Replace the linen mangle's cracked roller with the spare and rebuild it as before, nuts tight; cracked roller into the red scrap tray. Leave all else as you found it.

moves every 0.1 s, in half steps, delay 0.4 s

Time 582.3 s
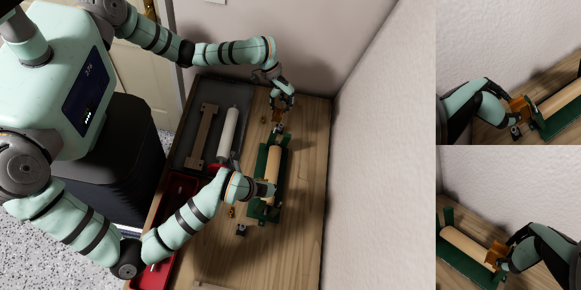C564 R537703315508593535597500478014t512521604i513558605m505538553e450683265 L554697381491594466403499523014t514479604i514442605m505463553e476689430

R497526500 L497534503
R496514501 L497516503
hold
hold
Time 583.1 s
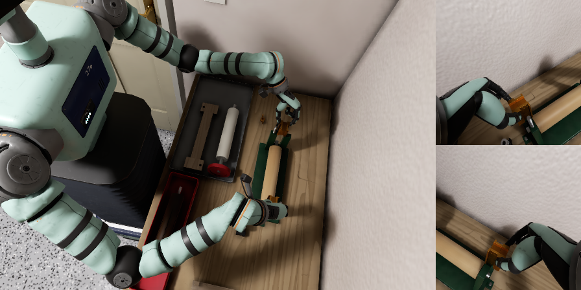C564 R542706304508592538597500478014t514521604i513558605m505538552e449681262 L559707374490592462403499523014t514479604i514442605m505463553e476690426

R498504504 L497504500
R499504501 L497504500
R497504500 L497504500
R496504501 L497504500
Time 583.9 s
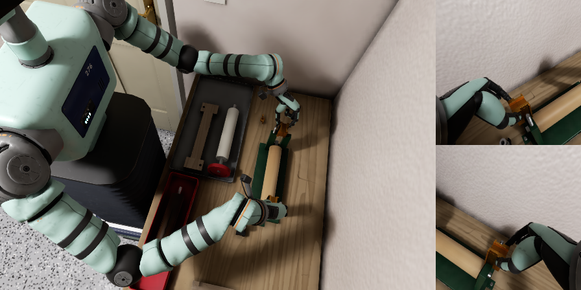C564 R543709305508592538597500478014t514521604i513558605m505538552e449682263 L559710374491592462403500523014t514479604i514442605m505463553e475691426

R497496500 L496496501
R497504500494500500500 L497504503506500497500
R497514500490500501500 L499514501511500497500
R497518500489500503500 L497520500513500499500
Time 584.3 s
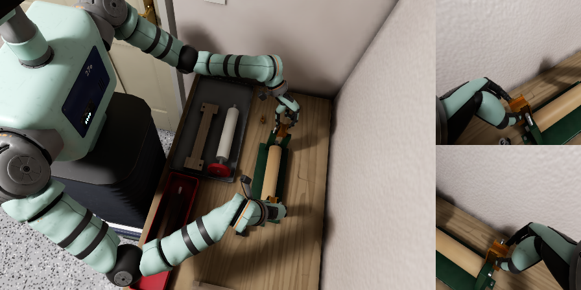C564 R543710305508592538597500478014t514521604i513558605m505538552e449682263 L559710374491592462403500523014t514479604i514442605m505463553e475691426

R497520500486500502500 L497522500513500496500
R497526500489500503500 L497526500513500496500
R497532500490500501500 L497530500509500497500
R499538501490500501500 L497536500509500497500
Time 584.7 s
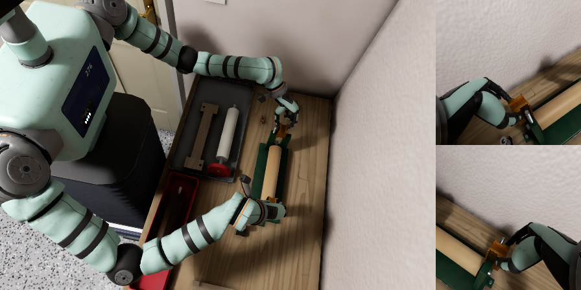C564 R542712305508594534597500478014t514521604i513558605m505538552e449683264 L559712374492594466403500523014t514479604i514442605m505463553e475691425

R499538501491500503500 L497538500509500497500
R499532501493500501500 L497534500506500497500
R497526500 L497526500504500499500
R497518500497502500500 L499516501
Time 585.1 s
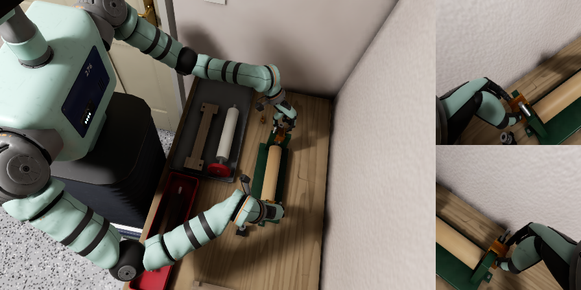C564 R542719304506596526598500478014t514521604i513558605m505538552e449684266 L559719374494596475403500523014t514479604i514442605m505463553e474692424

R497510500 L497508500
R497502500500500500500 L497502500
hold
hold
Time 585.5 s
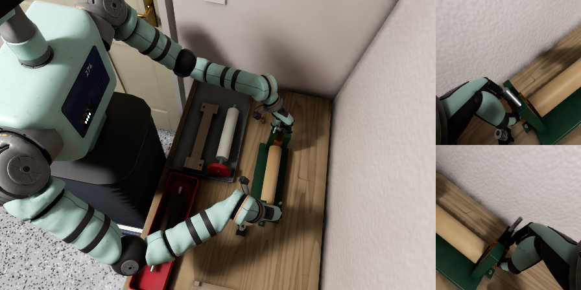C564 R542728304505598520597500478014t514521604i513558605m505538552e449686269 L559729375495598480403500523014t514479604i514442605m505463553e473693423

R499498501t501512497i501490497 L497498500t501489498i501510498
Rt499500500i500500501 Lt500501500i500501500
Rt500499500i500501500 L499496501i500499500
Rt500498500i500501500 Lt500501500i500499500
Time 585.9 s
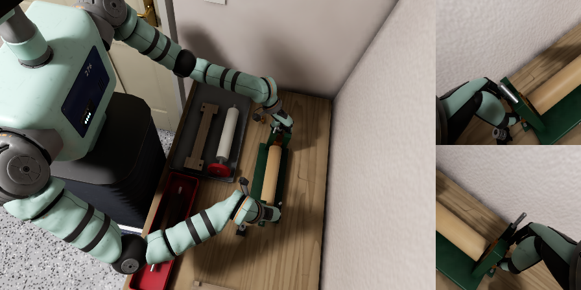C564 R542729305505598520597500477014t514521604i513558605m505538552e449686270 L559730375495598480403500523015t514479604i514442605m505463553e473693423

Rt500498500i500501500 Lt500501500i500498500
Rt500498500i500502500 Lt500502500i500498500
R497496500t500492500i500507500m500499504 Lt500508500i500493500m500501503
Rt500494500i500506500m500500505 Lt499507500i500495500m500500505
Rm500500506 Lt499505500m500500505
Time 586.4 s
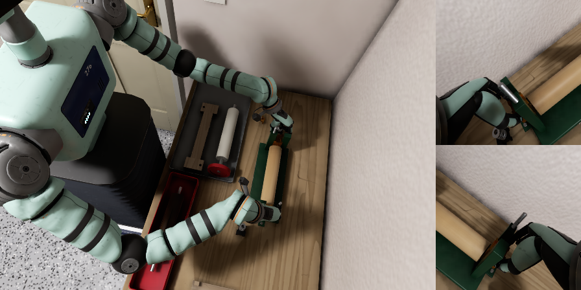C564 R542729305505598520597500477018t514518604i513560605m505538552e449686270 L559730375495598480403500523018t514482604i514440605m505463553e473693423

Rt499499500m500500505 Li499499500m500500505
R497494500m500500504 L497494500t499500500i499499500m500500504
R497480500m500500503 L497484500m500500503
R499462501e509486489 L497474500m500500502
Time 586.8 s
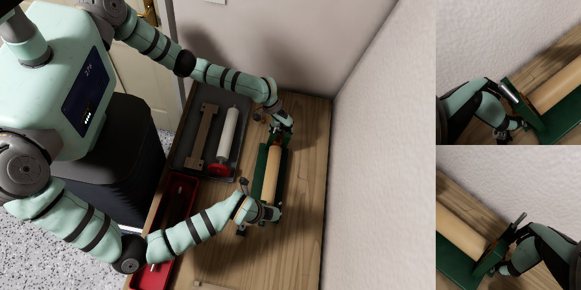C564 R542729305505598520597500477027t514512604i513566606m505537557e449686270 L559730375495598480403500523027t514488604i513434605m505463557e473693423

R499448501 L497464500
R497440500t500498500i500503500m500500501 L499456501t500502500i500497500
R497432503t500492500i500509500 L499454501t500508500i500492500
R496426507t500490500i500510500 L496460501t500510500i500490500
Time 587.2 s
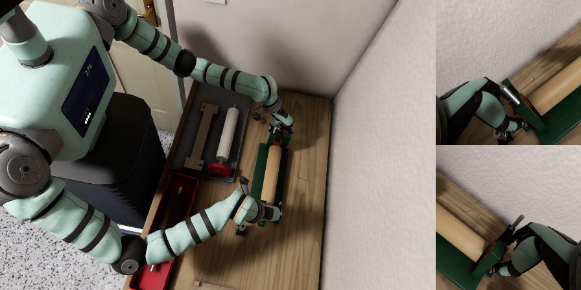C564 R542725305505598520597500477027t513512604i513566606m505537562e450685268 L559727375495598480403500523028t513488604i513434605m505463562e473693423

R485430525499500501500 L486474508i500493500
R473446547496500501500t500496500 L473488518t500504500
R461472573 L455500529
R452494589496498501500 L444508537e450532526
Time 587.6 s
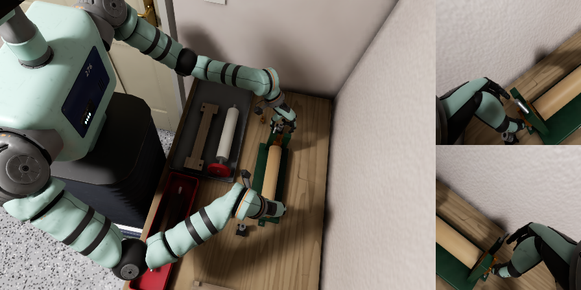C564 R542713305505598520597500477034t513507605i513572606m505537562e451682266 L559719375495598480403500523035t513493605i512428605m505463562e474692424

R451512594 L437514541e443534530
R452524592496500501500 L432516542499498501500
R453530586494500503500 L434518544
R453534586494500503500 L435520542
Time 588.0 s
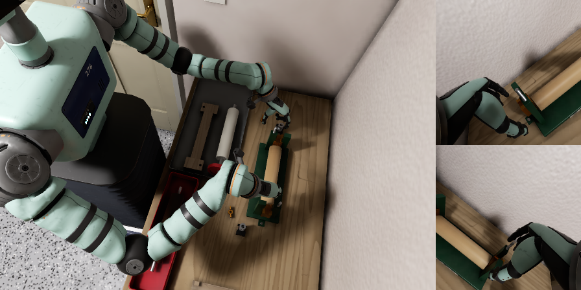C564 R534705320504598517597500478043t513501605i513577606m505537562e454683271 L550718380495598480403500523043t513499605i512423605m505463562e467697429

R455538587496500501500e503510547 L434522541
R454540585496500501500e509500538 L434522541497500500500
R454544582496500501500e502508548 L437522538
R457546580496498501500e493514556 L441524537
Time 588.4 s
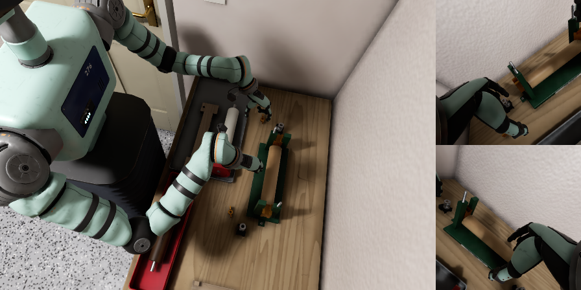C564 R524712340503599513597500478043t513501605i513577606m505537562e453689284 L535723390495598479402500522043t513499605i512423605m505463562e453703437

R460544571497498500500e490514554 L453524528
R466542557e490510545 L468522519
R481536532500500500500e494506525 L483520508
R493526510 L493516501
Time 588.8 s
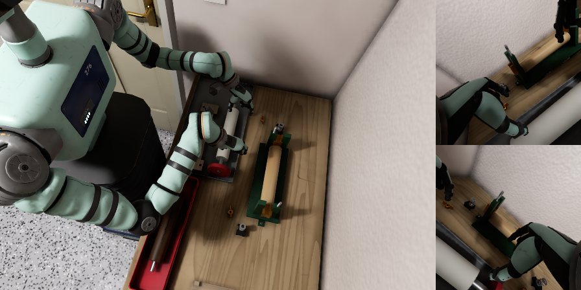C564 R515721356503599510597500478043t513501605i513577606m505537562e453690292 L523728398496597478402501522043t513499605i512423605m505463562e440705443

R496514501 L499510499
hold
hold
hold
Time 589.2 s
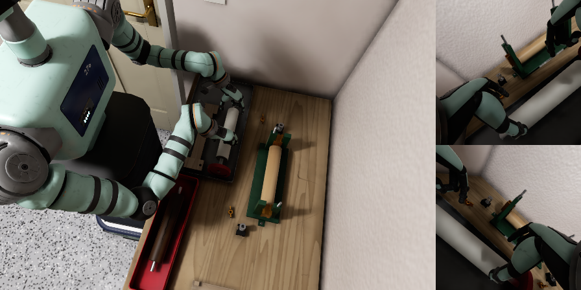C564 R510731367503600508598499478043t513501605i513577606m505537562e451693301 L517733402495597478402500522043t513499605i512423605m505463562e431706447

hold
hold
L499496496
R499496496
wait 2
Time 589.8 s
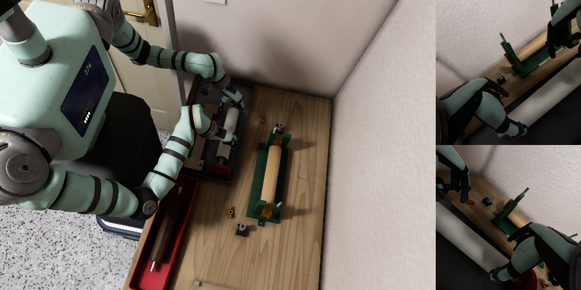C564 R509731367503600509598499478043t513501605i513577606m505537562e451693301 L517734402495597478402500522043t513499605i512423605m505463562e431706447

R497498500
R497500500 L497500497
R499518499499500501500 L497518497
R499536499 L499536499
R499544499 L499544499
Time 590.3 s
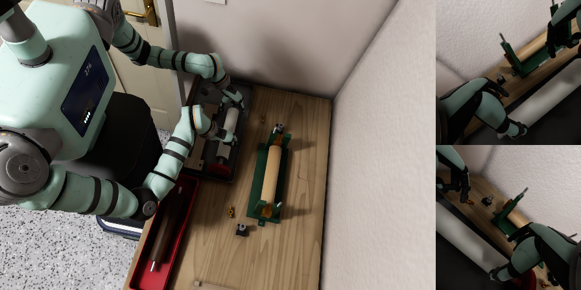C564 R509731367503600509598499478043t513501605i513577606m505537562e451693301 L517734401495597478402500522043t513499605i512423605m505463562e431706446

R497544497t500502500i500498500 L497546500t500497500i500503500
R497534497t500508500i500493500 L497532500t500492500i500509500
R499518499t500511500i500489500 L497518500t500488500i500512500
R497506500t500511500i500489500 Lt500489500i500511500
